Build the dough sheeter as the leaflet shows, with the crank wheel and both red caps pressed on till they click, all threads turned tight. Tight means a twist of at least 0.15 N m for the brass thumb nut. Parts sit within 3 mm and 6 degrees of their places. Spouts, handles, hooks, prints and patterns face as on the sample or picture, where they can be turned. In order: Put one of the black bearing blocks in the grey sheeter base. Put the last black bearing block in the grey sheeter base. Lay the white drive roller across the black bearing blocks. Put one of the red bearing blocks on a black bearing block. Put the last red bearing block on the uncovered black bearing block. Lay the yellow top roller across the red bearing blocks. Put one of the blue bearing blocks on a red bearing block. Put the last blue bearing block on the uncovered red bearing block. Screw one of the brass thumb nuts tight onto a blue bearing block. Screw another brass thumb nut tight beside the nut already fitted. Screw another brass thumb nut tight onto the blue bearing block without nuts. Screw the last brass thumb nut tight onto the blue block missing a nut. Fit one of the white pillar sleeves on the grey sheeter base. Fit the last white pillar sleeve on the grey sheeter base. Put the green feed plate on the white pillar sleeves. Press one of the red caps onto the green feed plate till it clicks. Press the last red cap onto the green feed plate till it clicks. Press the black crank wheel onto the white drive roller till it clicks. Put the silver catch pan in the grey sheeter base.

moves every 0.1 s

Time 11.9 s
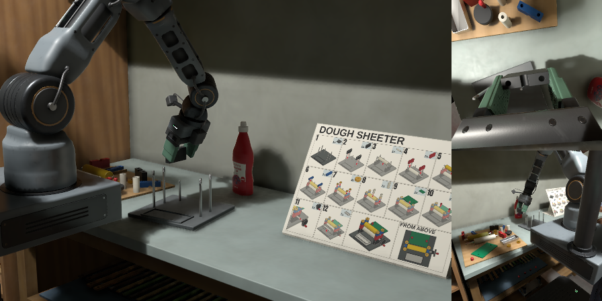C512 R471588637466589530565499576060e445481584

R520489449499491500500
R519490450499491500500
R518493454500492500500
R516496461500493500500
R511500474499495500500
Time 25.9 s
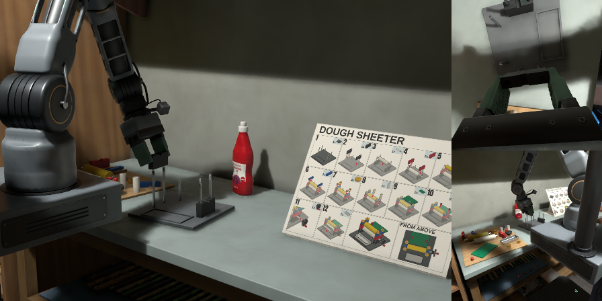C512 R457589623539589477449500414060e421474588

R500510500
R500510500
R500510500
R500506500
hold
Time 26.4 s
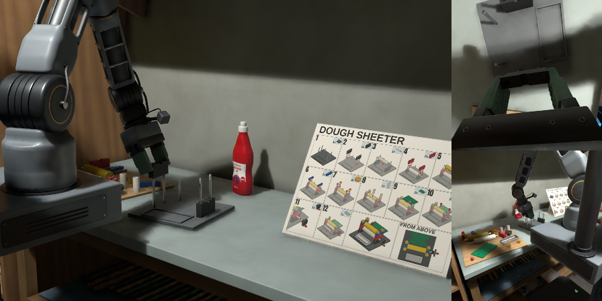C512 R457594623539589477449500414060e422476592

R500500500
hold
R500501500
R500507500
R500514500500500501500
R500524500501500501500
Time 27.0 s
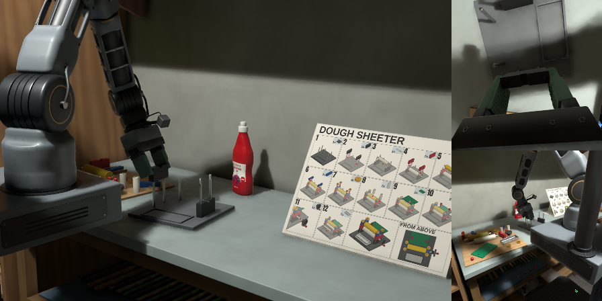C512 R457597623539589477449500414060e423478594

R499532501501500501500
R499532501
R499527500
R499518500
R499511501501500501511
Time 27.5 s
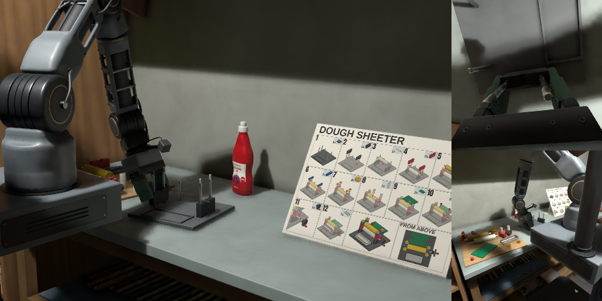C512 R457612623538590478449500414060e427488604

R499505501
R499502501500500500500
hold
hold
hold
hold
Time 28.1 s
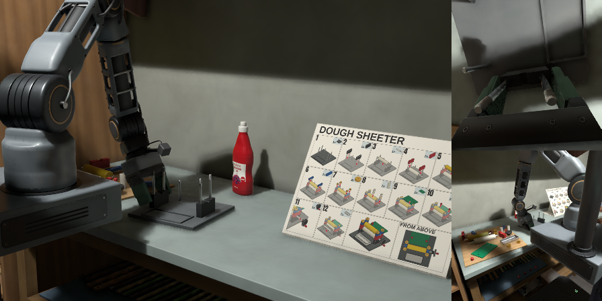C512 R457613623538590478449500414071e427489605

hold
R500493499
R500485499
R500474499
R500465500
